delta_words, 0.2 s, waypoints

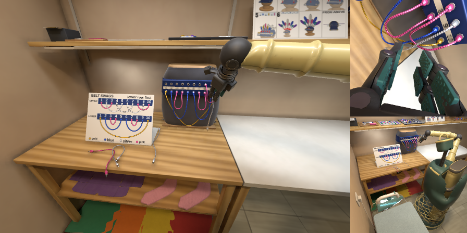R 198 176 561, 8 74 67, 76 -48 44, 30. Head -9 28. Camera 1289, 0 47 88, 100 0 0

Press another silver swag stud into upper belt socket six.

R right 1 down 33 near 1 ccw 15 tipright 14
